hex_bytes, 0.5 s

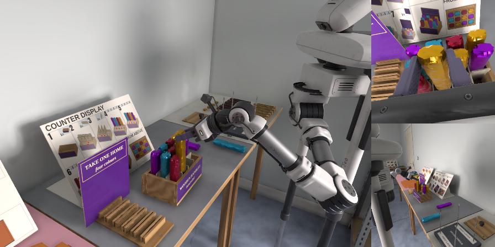R 3 401 809, -76 53 39, 45 0 89, 39. Base. Camera 633, 1 40 91, 100 -3 0

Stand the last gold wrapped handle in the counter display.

6E982481681D850831AE0800800800
